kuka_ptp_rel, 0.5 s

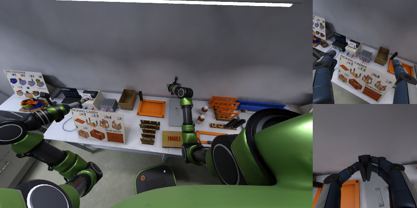R joints 11 8 111 32 -62 80, 682 -315 311, 76 -37 -53, -41 -91 4, 19, tips 0 -17 144, 12 19 147, -12 18 146. L joints 36 15 140 71 -108 86, 525 333 488, 84 0 -54, 0 -100 0, 126, tips 0 75 145, 12 -74 147, -12 -74 147. Torso joints 776. Base. Camera 105 -17 922, 57 -14 -81, -24 -97 0

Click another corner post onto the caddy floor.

R: PTP_REL {A1 -4.96, A2 0.69, A3 -17.02, A4 1.92, A5 16.42, A6 -5.71}
R: GRIP(4.0)
R: SET_index({index_x 0.0, index_y -1.3, index_z -1.1})
L: PTP_REL {A1 0.04, A2 -0.03, A3 0.12, A4 0.06, A5 -0.03, A6 0.05}
